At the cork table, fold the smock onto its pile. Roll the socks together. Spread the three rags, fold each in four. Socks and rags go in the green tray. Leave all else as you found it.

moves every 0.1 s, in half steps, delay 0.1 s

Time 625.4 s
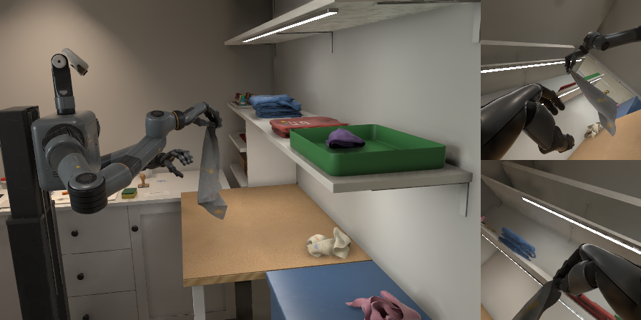C512 R474550630570557543549418530000t515543624i524550625m506547624r487548621e394579527 L435604694565550443463586533050t517487624i527420625m506420624r484420621e309610737

hold
hold
hold
hold
hold
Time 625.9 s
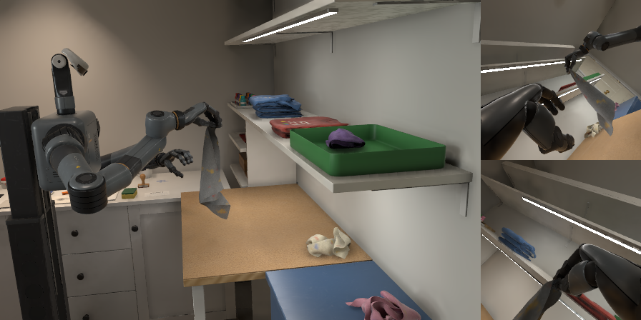C512 R474550630570557543549418530000t515543624i524550625m506547624r487548621e394579527 L435604694565550443463586533050t517487624i527420625m506420624r484420621e309610737

hold
hold
hold
hold
hold
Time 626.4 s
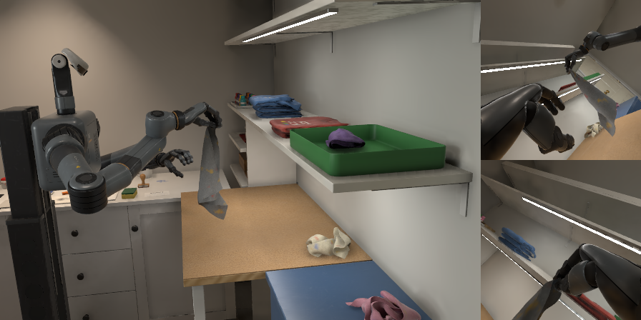C512 R474550630570557543549418530000t515543624i524550625m506547624r487548621e394579527 L435604694565550443463586533050t517487624i527420625m506420624r484420621e309610737

hold
hold
hold
hold
hold
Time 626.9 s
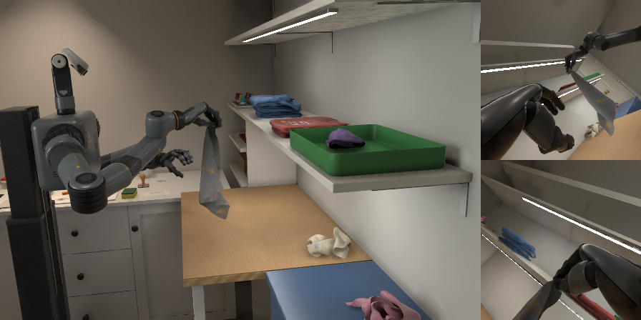C512 R474550630570557543549418530000t515543624i524550625m506547624r487548621e394579527 L435604694565550443463586533050t517487624i527420625m506420624r484420621e309610737

hold
hold
hold
hold
hold
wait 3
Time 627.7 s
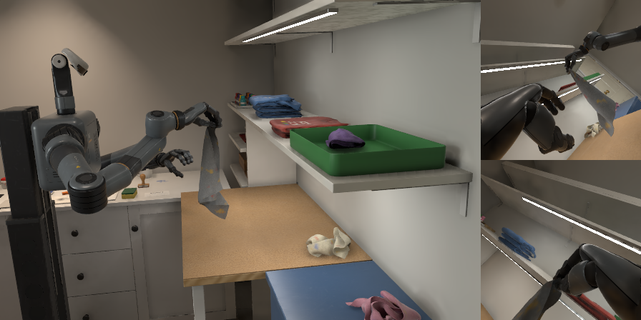C512 R474550630570557543549418530000t515543624i524550625m506547624r487548621e394579527 L435604694565550443463586533050t517487624i527420625m506420624r484420621e309610737

hold
hold
hold
hold
hold
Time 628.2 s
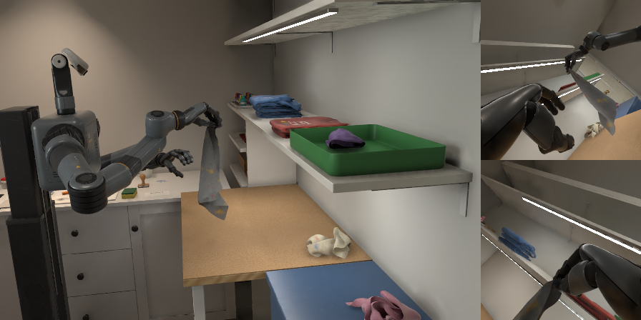C512 R474550630570557543549418530000t515543624i524550625m506547624r487548621e394579527 L435604694565550443463586533050t517487624i527420625m506420624r484420621e309610737

hold
hold
hold
hold
hold
hold
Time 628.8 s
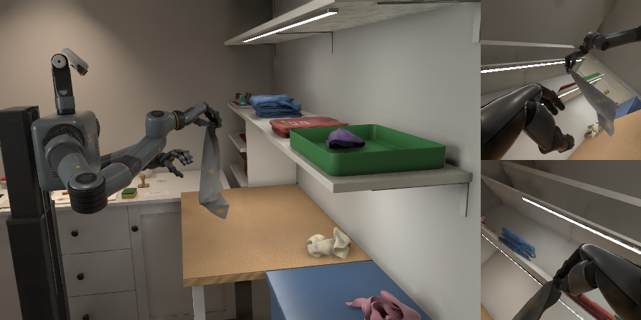C512 R474550630570557543549418530000t515543624i524550625m506547624r487548621e394579527 L435604694565550443463586533050t517487624i527420625m506420624r484420621e309610737

hold
hold
R502498500498500504500
R502500500495502508500
R502500502493504514500
R502500504491506517500
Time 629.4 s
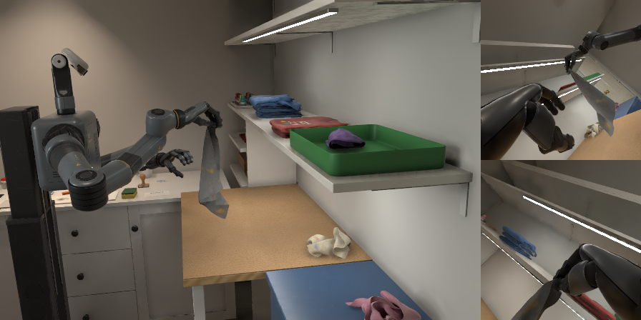C512 R474550630569560541551420531000t515543624i524550625m506547624r487548621e394576527 L435604694565550443463586533050t517487624i527420625m506420624r484420621e309610737

R504502504487508519500
R506502506486510523500
R506502506486512525500
R504502506486514525500e539458523
R504502506488514525500
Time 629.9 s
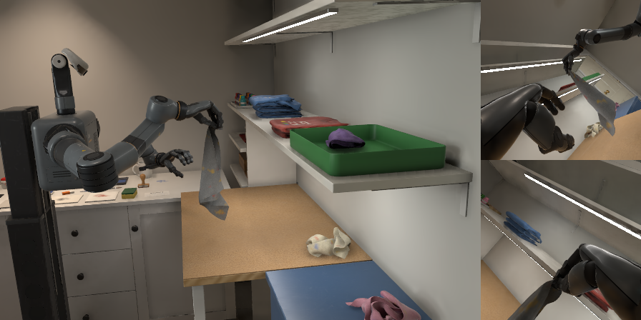C512 R475551631558576529568435533000t515543624i524550625m506547624r487548621e402564529 L435604694565550443463586533050t517487624i527420625m506420624r484420621e309610737

R504502504488514525500
R504502504488516525500
R504502506490516525500
R504502506492518524500
R502504504494520524500
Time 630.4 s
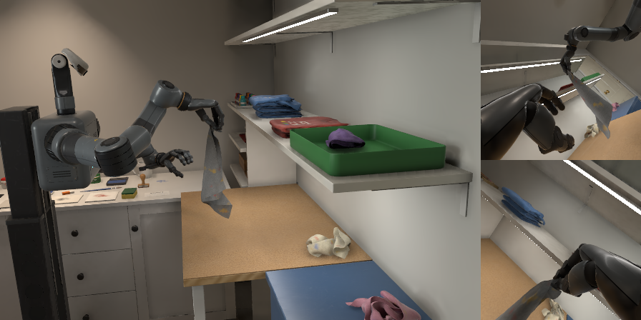C512 R476553632541590513586457528000t515543624i524550625m506547624r487548621e413557538 L435604694565550443463586533050t517487624i527420625m506420624r484420621e309610737

R500504502495520522500
R500502502497522520500
R502504502499526518500
R502504502499526516500
R500504502499526516500e518478531
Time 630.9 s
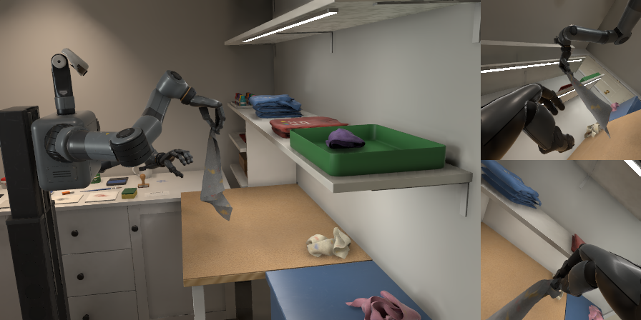C512 R476554632523597504597477509000t515543624i524550625m506547624r487548621e421553548 L435604694565550443463586533050t517487624i527420625m506420624r484420621e309610737

R500504502499528514500e514470527
R500502502499528512500e510466523
R498502502501528512500e508464525
R498502500501528512500e505460520
R500502500501530510500e505464520
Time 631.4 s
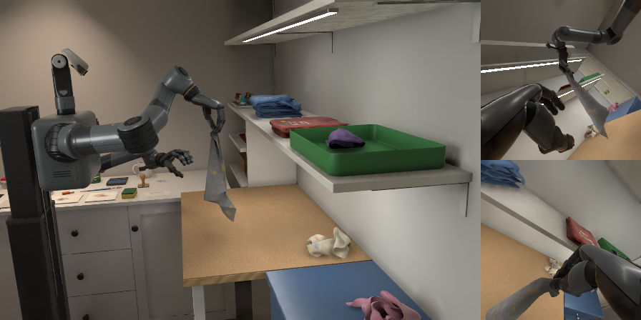C512 R475555633510599500598490483000t515543624i524551625m506547624r487548621e424545555 L435604694565550443463586533050t517487624i527420625m506420624r484420621e309610737

R500502500501530508500e503462520
R500502500501530508500e501464518
R500500498501530508500e501468520
R500500500502530506500e501468522
R500500500502530504500e501468522
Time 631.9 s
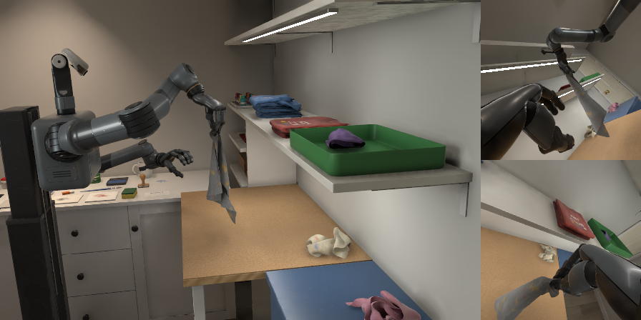C512 R475556633501600500590499456000t515543624i524551625m506547624r487548621e425535561 L435604694565550443463586533050t517487624i527420625m506420624r484420621e309610737

R500498500502530504500e499468520
R500498500502530502500e497466522
R500500498500530502500e495466522
R500500498502530502500e493464522
R500498500502532502500e492462524
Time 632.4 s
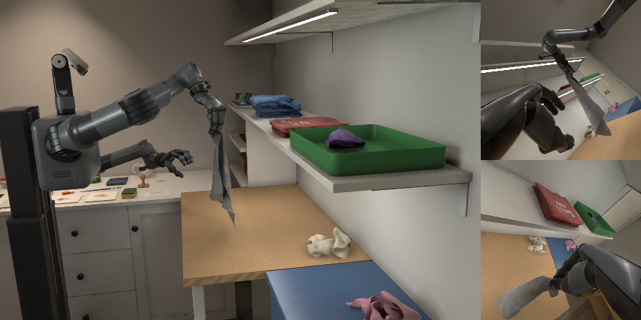C512 R475556633498600501574502432000t516543624i524551625m506547624r487548621e424526566 L435604694565550443463586533050t517487624i527420625m506420624r484420621e309610737

R500498500502532502500e492464526
R500498500502530502500e490468523
R500498500502530502500e490470523
R500498498502530502500e492472526
R500500498502530502500e492474526
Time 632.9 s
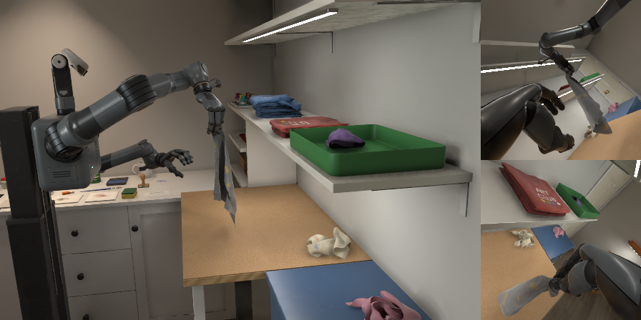C512 R475556633496600504550506414000t515543624i524551625m506547624r487548621e422517573 L435604694565550443463586533050t517487624i527420625m506420624r484420621e309610737

R500500500502530500500e492476526
R500498500500530500500e492480526
R498498500500530500500e492480528
R500500500502532500500e490480525
R500500500502530500500e492484526
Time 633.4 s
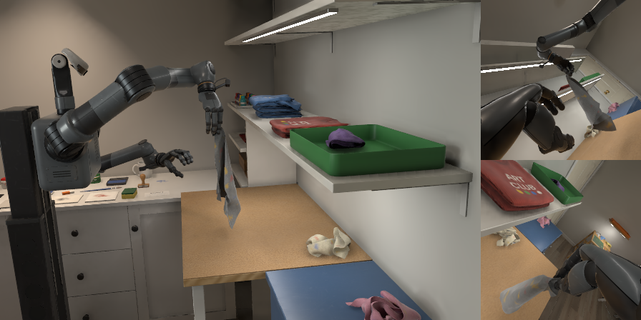C512 R475556633497600506526507404000t516543624i524551625m506547624r487548621e420511580 L435604694565550443463586533050t517487624i527420625m506420624r484420621e309610737

R498500498502526500500e491484521
R498498498500522498500e489482519
R500498500500516498500e491484517
R500498500500512500500
R500500500500506500500
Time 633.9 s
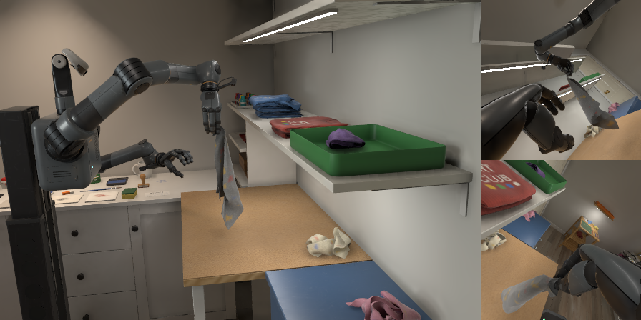C512 R475556633499600508501508400000t516543624i524551625m506547624r487548621e417506585 L435604694565550443463586533050t517487624i527420625m506420624r484420621e309610737

hold
hold
hold
hold
hold
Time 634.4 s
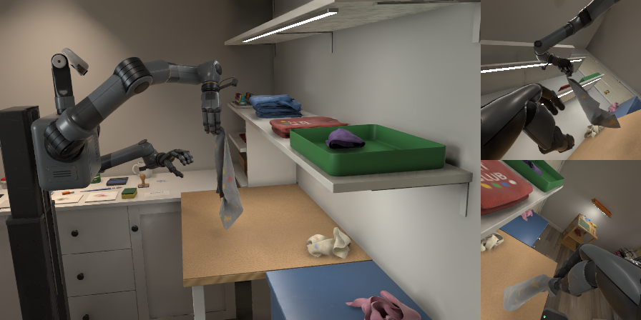C512 R475556633500600508498508400000t516543624i524551625m506547624r487548621e417506586 L435604694565550443463586533050t517487624i527420625m506420624r484420621e309610737

hold
hold
hold
hold
hold
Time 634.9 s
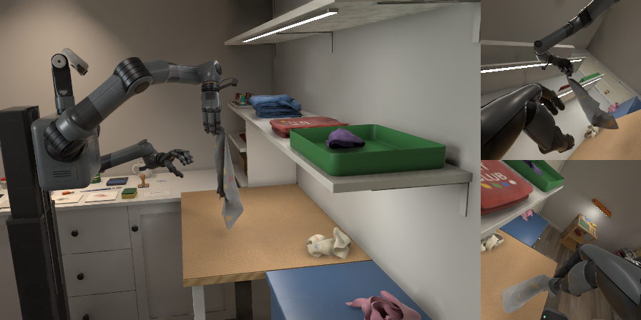C512 R475556633500600508498508400000t516543624i524551625m506547624r487548621e417506586 L435604694565550443463586533050t517487624i527420625m506420624r484420621e309610737

hold
hold
hold
hold
hold
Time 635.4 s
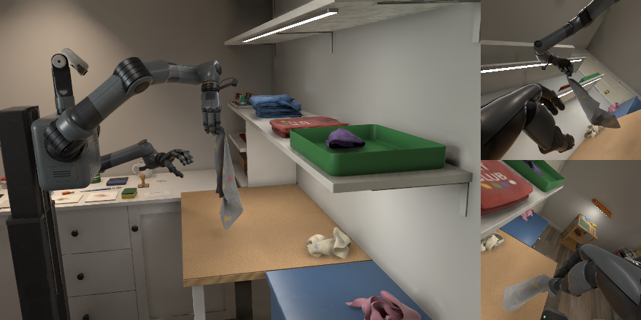C512 R475556633500600508498508400000t516543624i524551625m506547624r487548621e417506586 L435604694565550443463586533050t517487624i527420625m506420624r484420621e309610737

hold
hold
hold
hold
R500500502500502498500e494492506 L504500498496496500500t500504500i500496500m500497500r500496500
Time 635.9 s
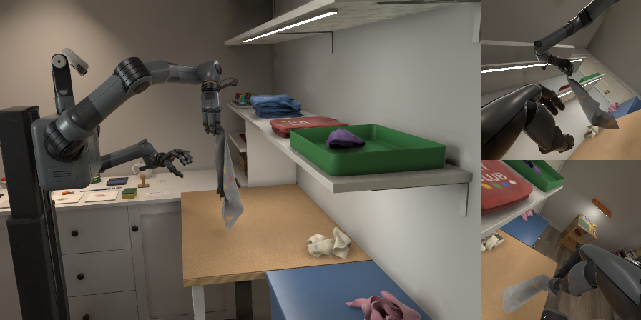C512 R475556633500600508498508400000t516543624i524551625m506547624r487548621e417506586 L435604694565550443463586533050t517487624i527420625m506420624r484420621e309610737

R500500504502504498500e489488511 L506500494492494501500t500509500i501490500m500491500r499491500
R501498508502504498500e491488513 L509500493488490501500t500509500m500491500r499491500
R501498510502504496500e493490514 L511502493484488503500
R501500512504506496500e493490514 L515502489480484505500
R501500514504508496500e493492516 L519502485478480504500
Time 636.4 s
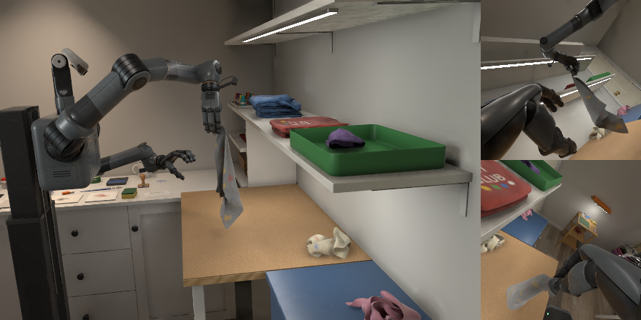C512 R475556635502599510495510401000t516543624i524551625m506547624r487548621e415503589 L437604693568546443459589523068t517495624i527411625m506411624r484411621e309611735

R503498516504508494500e493492518 L519502485476480504500
R501500516504508494500e493494518 L517504485476480504500
R501500516504508494500e493494516 L517502485476480502500
R503500518504508496500e493494516 L517502483476480502500
R503500516506508496500e493494518 L517502483476480504500
